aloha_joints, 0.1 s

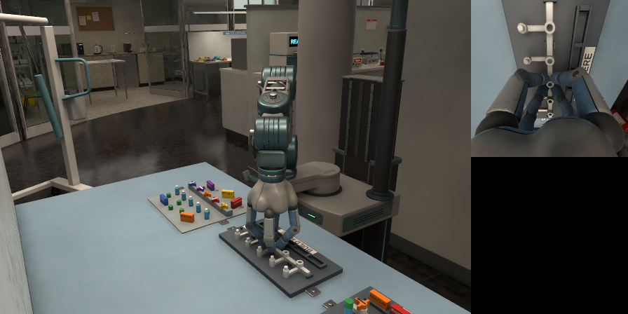R joints 5 -55 20 90 -1 70 -86, 482 299 35, 0 0 -100, -73 68 0, 11, tips 0 -13 157, 15 0 156, 0 17 157, -15 0 157. Torso joints 495. Base. Camera 928 917 502, -47 -82 -32, -86 51 -3
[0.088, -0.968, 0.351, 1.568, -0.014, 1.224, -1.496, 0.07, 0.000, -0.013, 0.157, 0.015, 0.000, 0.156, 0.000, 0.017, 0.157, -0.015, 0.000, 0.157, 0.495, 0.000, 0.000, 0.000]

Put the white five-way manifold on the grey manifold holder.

[0.088, -0.975, 0.346, 1.573, -0.004, 1.222, -1.504, 0.13, 0.000, -0.021, 0.156, 0.023, 0.000, 0.156, 0.000, 0.024, 0.156, -0.022, 0.000, 0.156, 0.495, 0.000, 0.000, 0.000]
